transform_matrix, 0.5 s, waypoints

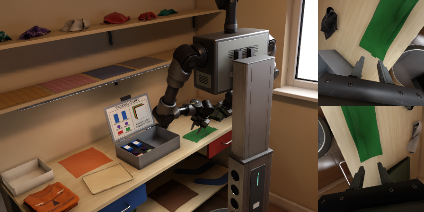R 376 -196 874, 52 11 -84, 82 18 54, 36. L 332 32 868, 47 10 -88, -76 -46 -46, 36. Base. Camera -1119 1072 1746, 82 -44 -36, -50 -86 -7
right matrix: -0.217 0.824 0.523 0.376 0.976 0.184 0.114 -0.196 -0.002 0.535 -0.845 0.874; gripper: 0.036
left matrix: 0.448 -0.762 0.468 0.332 -0.883 -0.458 0.100 0.032 0.138 -0.459 -0.878 0.868; gripper: 0.036
base: 0.000 0.000 0.000

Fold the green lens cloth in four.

right matrix: -0.216 0.862 0.457 0.378 0.976 0.192 0.100 -0.229 -0.002 0.468 -0.884 0.911
left matrix: 0.764 -0.546 0.343 0.337 -0.581 -0.814 -0.003 0.029 0.281 -0.197 -0.939 0.896
